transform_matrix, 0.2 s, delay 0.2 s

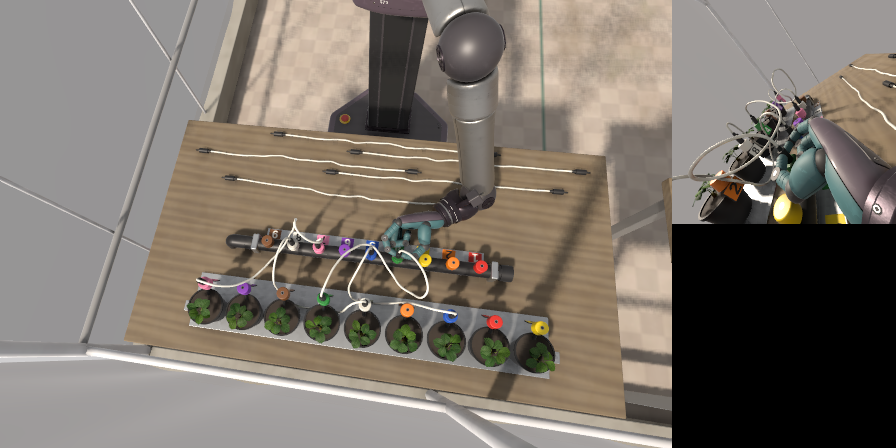R 663 64 70, 94 -26 -21, -24 -96 13, 0, tips 22 39 104, 18 60 108, 6 46 60, -11 44 54, -23 43 50. Base. Camera 865 17 909, -30 -11 -95, -15 99 -7
matrix: 0.232 -0.235 0.944 0.663 0.074 -0.963 -0.258 0.064 0.970 0.129 -0.206 0.070; gripper: 0.000; thumb: 0.022 0.039 0.104; index: 0.018 0.060 0.108; middle: 0.006 0.046 0.060; ring: -0.011 0.044 0.054; little: -0.023 0.043 0.050
base: 0.000 0.000 0.000

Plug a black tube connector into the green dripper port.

matrix: 0.233 -0.235 0.944 0.663 0.073 -0.963 -0.258 0.064 0.970 0.129 -0.207 0.070; gripper: 0.003; thumb: 0.022 0.035 0.104; index: 0.018 0.064 0.108; middle: 0.006 0.045 0.061; ring: -0.011 0.044 0.055; little: -0.022 0.043 0.050
